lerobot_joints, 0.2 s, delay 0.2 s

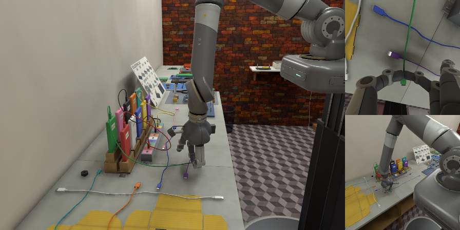R joints 5 58 23 115 113 -30 -14, 502 101 839, 4 -8 -100, 20 -98 9, 0, tips 0 -8 159, 30 107 171, 0 11 161, -30 126 156. Torso joints 911. Base. Camera 583 951 1338, 0 -94 -34, -100 1 -1
{"j1.pos": 5.0, "j2.pos": 57.5, "j3.pos": 23.2, "j4.pos": 115.4, "j5.pos": 113.3, "j6.pos": -29.6, "j7.pos": -14.4, "grip.pos": 0, "thumb_x.pos": 0.0, "thumb_y.pos": -8.4, "thumb_z.pos": 158.7, "index_x.pos": 30.3, "index_y.pos": 106.7, "index_z.pos": 171.1, "middle_x.pos": 0.0, "middle_y.pos": 11.2, "middle_z.pos": 161.4, "ring_x.pos": -30.3, "ring_y.pos": 126.0, "ring_z.pos": 155.7, "t1.pos": 911.4, "forward.pos": 0.0, "left.pos": 0.0, "turn_left.pos": 0.0}

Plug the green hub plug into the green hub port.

{"j1.pos": -5.8, "j2.pos": 50.1, "j3.pos": 12.3, "j4.pos": 123.3, "j5.pos": 87.6, "j6.pos": -30.6, "j7.pos": 19.7, "grip.pos": 0, "thumb_x.pos": 0.0, "thumb_y.pos": 2.3, "thumb_z.pos": 151.1, "index_x.pos": 30.3, "index_y.pos": 112.7, "index_z.pos": 166.4, "middle_x.pos": 0.0, "middle_y.pos": -0.2, "middle_z.pos": 156.1, "ring_x.pos": -30.3, "ring_y.pos": 126.3, "ring_z.pos": 155.4, "t1.pos": 910.3, "forward.pos": 0.0, "left.pos": 0.0, "turn_left.pos": 0.0}
